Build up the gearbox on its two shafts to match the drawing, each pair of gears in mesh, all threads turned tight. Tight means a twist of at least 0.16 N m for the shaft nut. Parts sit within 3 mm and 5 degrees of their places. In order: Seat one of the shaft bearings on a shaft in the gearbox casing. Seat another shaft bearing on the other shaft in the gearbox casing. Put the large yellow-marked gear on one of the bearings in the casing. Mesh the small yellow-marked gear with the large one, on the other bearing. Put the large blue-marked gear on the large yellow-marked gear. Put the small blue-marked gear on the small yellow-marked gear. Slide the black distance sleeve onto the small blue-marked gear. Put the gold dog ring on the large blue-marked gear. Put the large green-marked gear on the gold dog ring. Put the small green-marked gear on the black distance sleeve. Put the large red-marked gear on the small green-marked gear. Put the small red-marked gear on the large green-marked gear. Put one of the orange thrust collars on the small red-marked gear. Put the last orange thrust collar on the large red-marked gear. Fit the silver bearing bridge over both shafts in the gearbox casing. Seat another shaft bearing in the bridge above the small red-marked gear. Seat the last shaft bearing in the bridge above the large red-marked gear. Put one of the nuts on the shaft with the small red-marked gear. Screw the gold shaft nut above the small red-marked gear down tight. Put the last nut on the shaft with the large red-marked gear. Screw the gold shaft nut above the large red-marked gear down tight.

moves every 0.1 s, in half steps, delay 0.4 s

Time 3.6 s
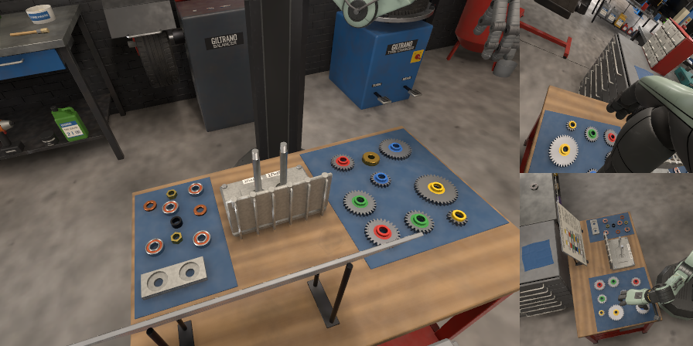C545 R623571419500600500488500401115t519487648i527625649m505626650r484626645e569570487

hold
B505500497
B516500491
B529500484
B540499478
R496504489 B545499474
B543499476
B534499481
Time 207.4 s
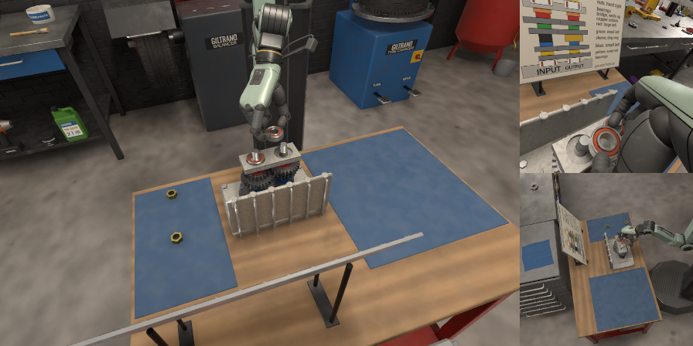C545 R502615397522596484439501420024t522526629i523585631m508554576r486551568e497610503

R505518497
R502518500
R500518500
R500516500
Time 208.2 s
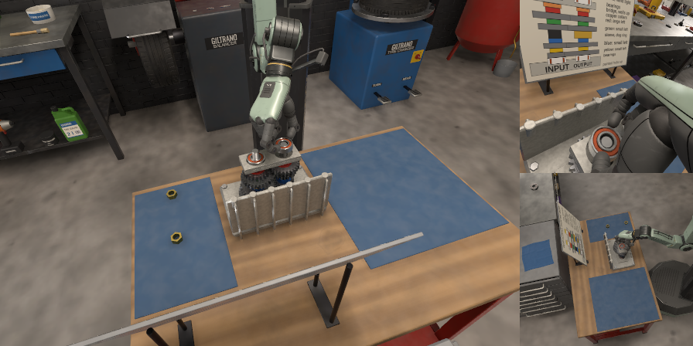C545 R506621393522596484439501420024t522526629i523585631m508554576r486551568e497610502

R498514500
R500512500
R500508500
R500502500
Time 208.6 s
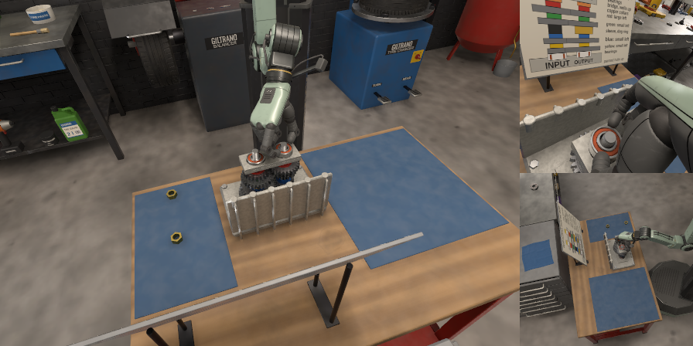C545 R507624393522596484439501420024t522526629i523585631m508554576r486551568e497610504

hold
hold
Rt499508498i501492498
R500500500t500500501i500499500
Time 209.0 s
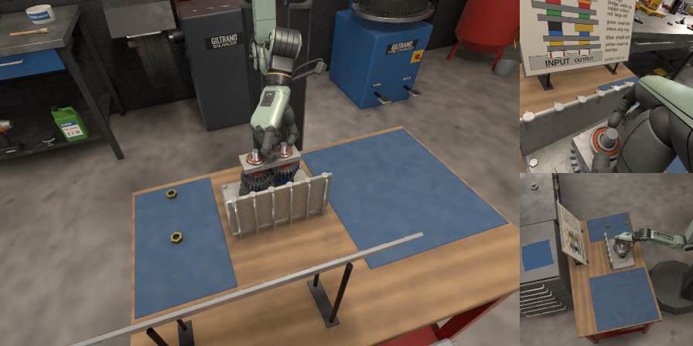C545 R506626393522596484439501420024t523526629i523585631m508554576r486551568e496610506

Rt500499500i500501500
hold
Rt500498500i500502500
R500498500t500498500i500502500
R500492500t499495503i499505502m500500501r500500501
R500484498t498495504i499506505m500499506r500498505
R491472498502498500500i499505504m500498509r501497508
R479462496502496502500t498499502i499502502m500498509r501497508
R453458489503490505500m500500507r500499506
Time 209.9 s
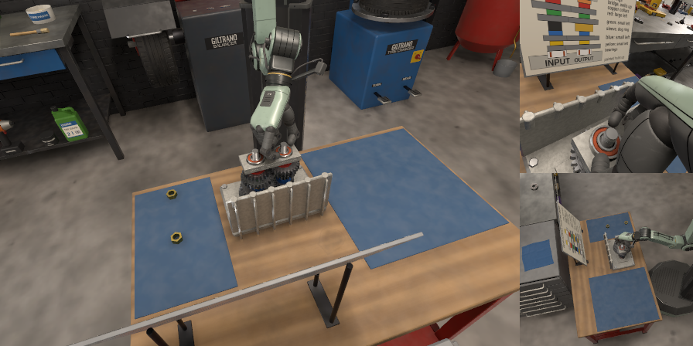C545 R506625393522596484439501420029t522523630i522588631m508554576r486551568e496610505

R427460482506484509500r500500504
R409478476508484511500t501500500
R404500469508484511500m500500501
R405520465506484511500m500500501
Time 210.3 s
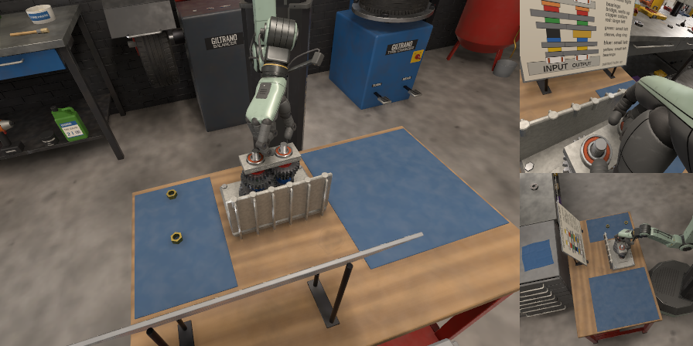C545 R501618392521597486443501418034t520519634i521593635m508552587r487548577e497610500

R409534464504484511500
R415544462502486510500
R420552459502486510500
R424558457502486508500
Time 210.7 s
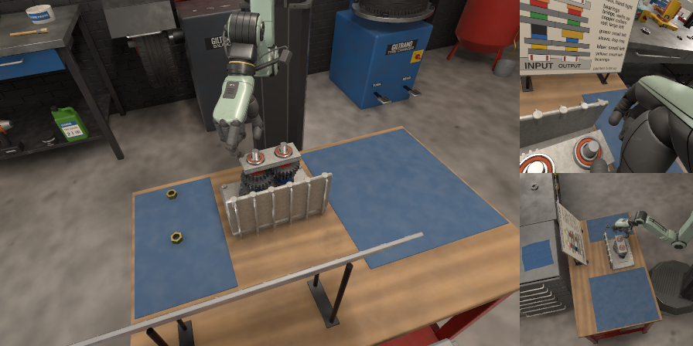C545 R480617386515599495454502411034t521520634i521593635m508552589r487548579e493608489

R426560456500488508500
R428562456500488508500
R430564455500486508500
R431564453499486506500
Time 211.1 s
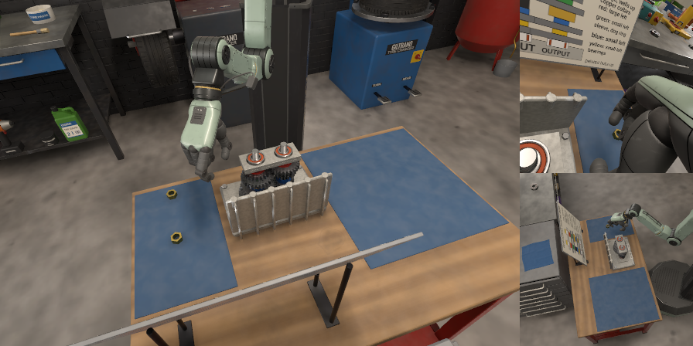C545 R464627379510600499464502407034t521520634i521593635m508552589r487548579e489607484

R433564453499488506500
R435562454499488506500
R440560457497488507500
R452548465497490507500
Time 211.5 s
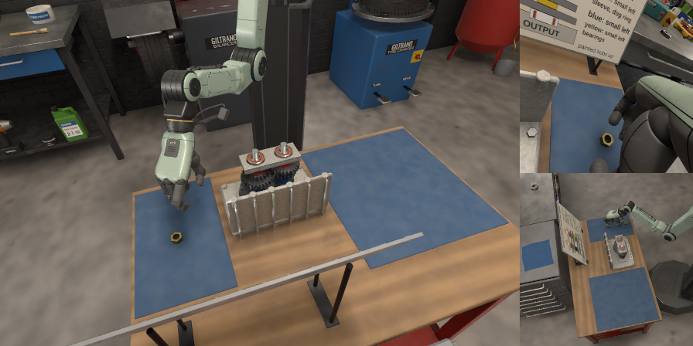C545 R445642367505600501475502403034t521520634i521593635m508552589r487548579e480603473

R468534476499494504500
R485518487498496502500
hold
R502500500498500502500
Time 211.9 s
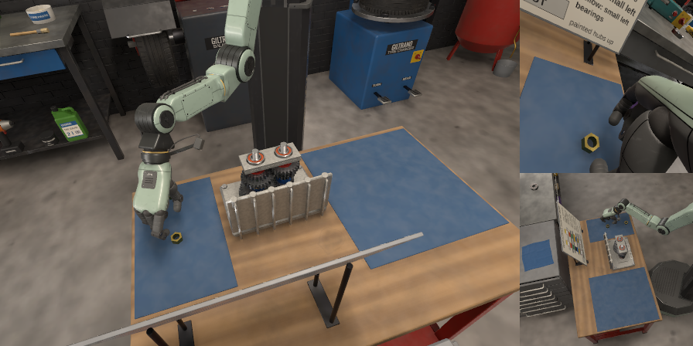C545 R431655358501600502484502401034t521520634i521593635m508552589r487548579e472597463

hold
R502502500t500501498i500498498
R508510498t501505495i501495495
R514518499t501505495
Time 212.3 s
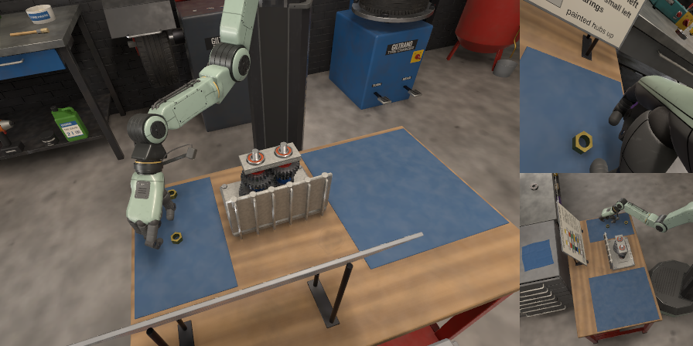C545 R429657357500600501486501401034t521520634i521593635m508552589r487548579e470595461

R516522499i501496498
R516524499t501502499i501497499
R512524500
R508524498t500502500
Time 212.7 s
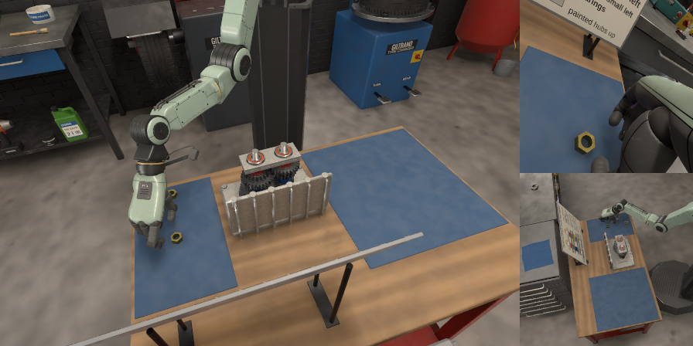C545 R430658356500600501486501401029t521523631i522589632m508552589r487548579e471596462

R506524499t500501500i500499500
R504522499t500504499i500496499m500500498r500500499
R502514500t500500499i499500500m500500501r500500501
Rt500501500m500500501r500500501
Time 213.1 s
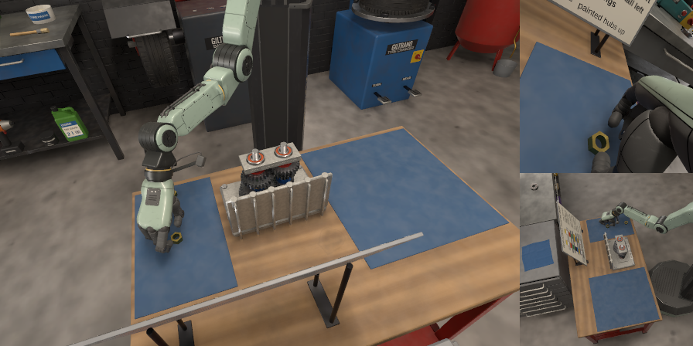C545 R433664356500600501486501401025t522525629i523586630m508552589r487548579e472596462

Ri500502501
Rt500500501
Rt500501500i500499500
Rt500504500i500495500
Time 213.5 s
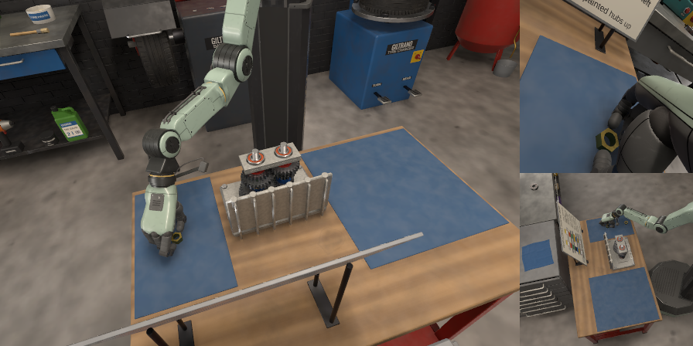C545 R434668356500600501486501401022t522527628i522585630m508552590r487548580e472596461

R498500502t500505500
Ri501495500
Ri501495500
Rt500501500i501495500
Rt500502500i500495500
Rt500499500i500499500
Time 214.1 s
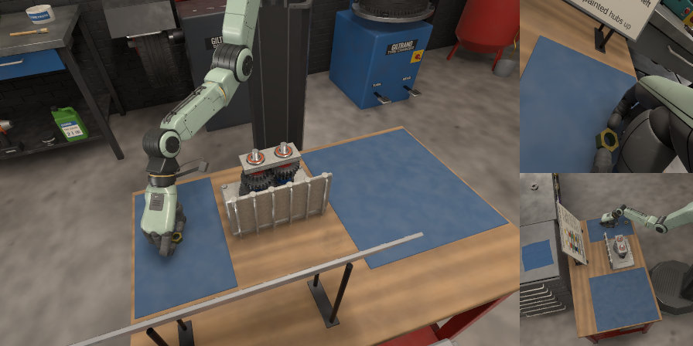C545 R433668356500600501486501401016t522532629i523581630m508552590r487548580e472596461

Rt500502499i500498499m500500498r500500498
Rt501505497i501495497m500499496r500500496
Rt501506497i501494497
Rm500500496r500500496
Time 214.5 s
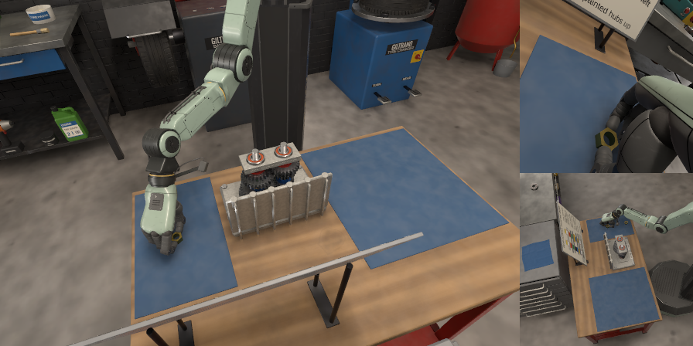C545 R433667356500600501486501401012t522533629i523576631m508552590r487548580e472596461

Rt500506498i501492497m500500496r500500497
R500494500m500500496r500500497
R502486500m500500496r500501497
R505474503
R511464506500498500500m500500496r500501497
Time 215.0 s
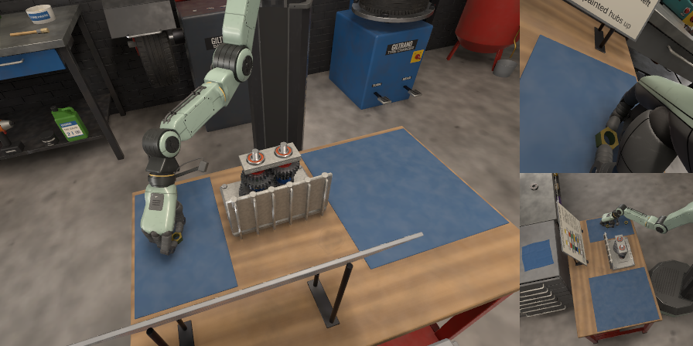C545 R433668356500600501486501401010t523535628i524576630m508552585r487548576e472596461

R528452517500490500500
R546438527500484500500m500501497r500501497
R558434535500480500500
R565434538502478500500
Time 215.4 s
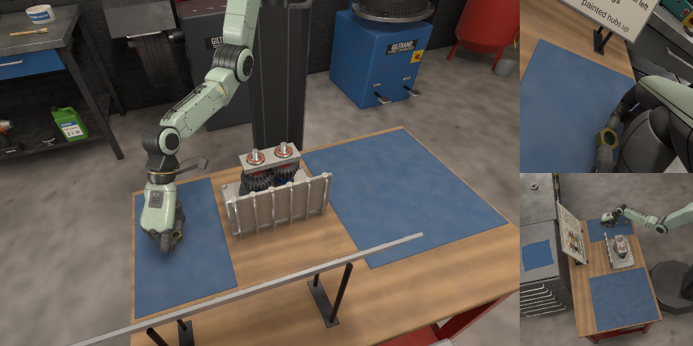C545 R434665356500600501486501401010t523535628i523576630m508552580r487549572e473597462

R567434539502476498500t500505498m500501499r500501499
R568434541502476498500
R568436541504476497500
R568434541504478497500
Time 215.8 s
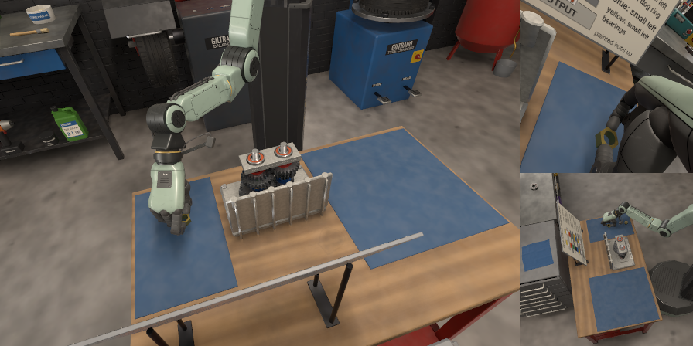C545 R443652362499600500497500400010t523535628i523576630m508553577r487550568e478601469

R567434539502478498500
R567434539502478500500
R565436538504478499500
R561444536504480497500
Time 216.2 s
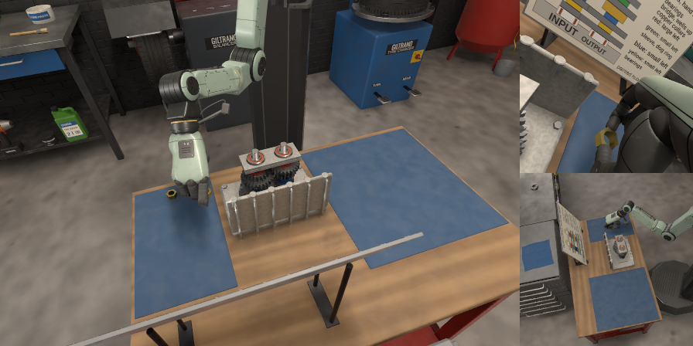C545 R458637371499600500514500401011t523535628i523576630m508554576r487551567e482604476

R548460527502484498500
R532478518502488498500
R516492507
R504498501
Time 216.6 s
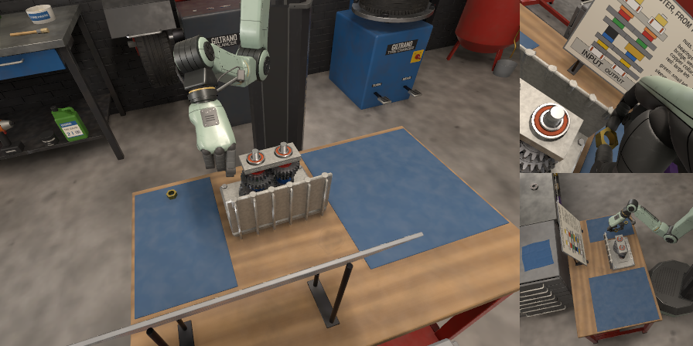C545 R474621381498600500532501405011t523535628i523576630m508554576r487551567e486605478

hold
hold
R513500505
R527500511
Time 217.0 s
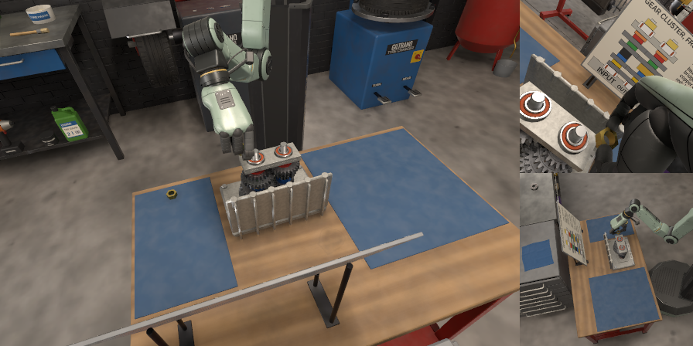C545 R480617384499600501538501408011t523535628i523576630m508554576r487551567e487606479

R531502514
R530508514
R520512510
R509516504
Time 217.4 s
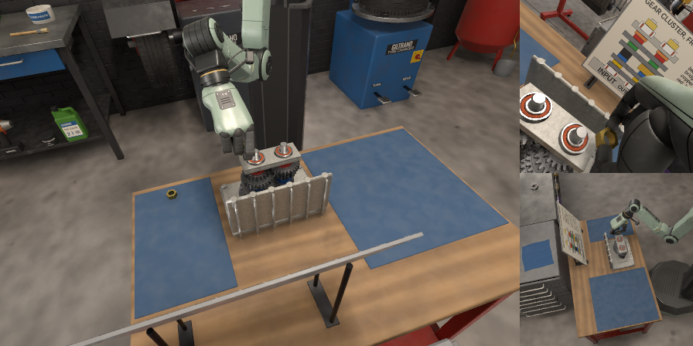C545 R482617385499600501538501408011t523535628i523576630m508554576r487551567e487606479

R502518502
R500516500
R500514500
R500514500
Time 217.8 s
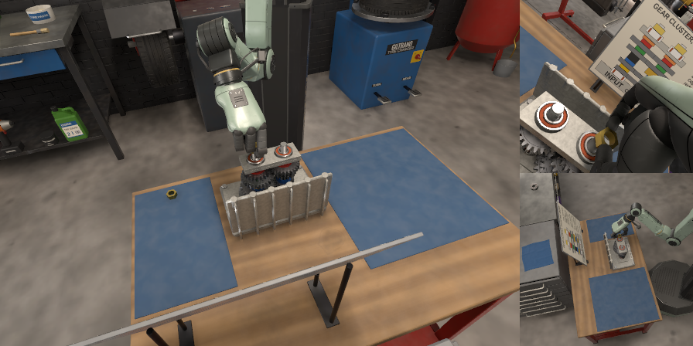C545 R488618387499600501538501408011t523535628i523576630m508554576r487551567e490607483

hold
R500502500500502500500
R500504500500514500500
R498502500500526500500
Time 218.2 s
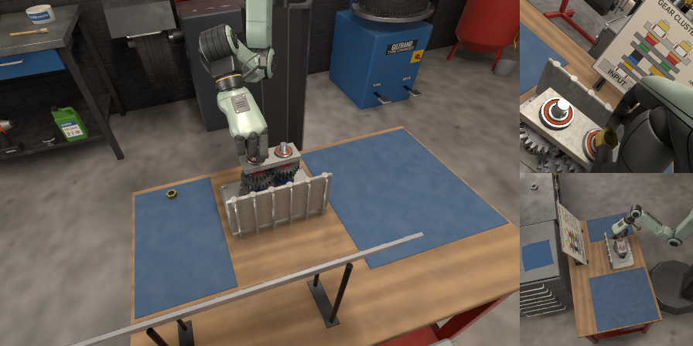C545 R488622387499600501538501408011t523535628i523576630m508554576r487551567e490607485

R498502500500534500500
R500502500500536500500
R500502500500536500500
R500502500500536500500
